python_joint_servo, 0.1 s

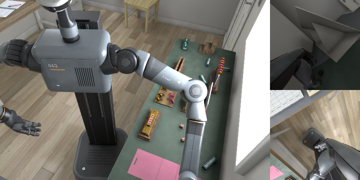R joints -35 65 13 135 -87 87 -64, 250 -180 215, -9 91 -39, -20 -40 -89, 96, tips 17 -13 122, 29 106 123, 6 107 125, -18 107 121. L joints 31 75 -68 79 -11 -6 92, 627 439 76, 26 9 -96, -96 17 -24, 50, tips 17 -14 124, 27 -80 125, 6 -80 124, -13 -40 67. Torso joints 719. Base. Camera 721 251 1009, -67 0 -74, -2 100 2
right.servo_j([-0.614, 1.126, 0.227, 2.348, -1.515, 1.514, -1.116])
right.gripper.move(0.096)
right.move_thumb(0.017, -0.013, 0.122)
right.move_index(0.029, 0.106, 0.123)
right.move_middle(0.006, 0.107, 0.125)
right.move_ring(-0.018, 0.107, 0.121)
left.servo_j([0.536, 1.313, -1.194, 1.376, -0.196, -0.109, 1.606])
left.gripper.move(0.050)
left.move_thumb(0.017, -0.014, 0.124)
left.move_index(0.027, -0.080, 0.125)
left.move_middle(0.006, -0.080, 0.124)
left.move_ring(-0.013, -0.040, 0.067)
torso.move(0.719)
base.move(0.000, 0.000, 0.000)

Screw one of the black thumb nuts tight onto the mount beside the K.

right.servo_j([-0.613, 1.126, 0.226, 2.348, -1.514, 1.514, -1.117])
left.servo_j([0.824, 1.288, -1.553, 1.311, 0.083, -0.141, 1.624])
left.move_thumb(0.017, -0.013, 0.124)
left.move_index(0.027, -0.079, 0.124)
left.move_middle(0.006, -0.080, 0.125)
left.move_ring(-0.013, -0.040, 0.066)
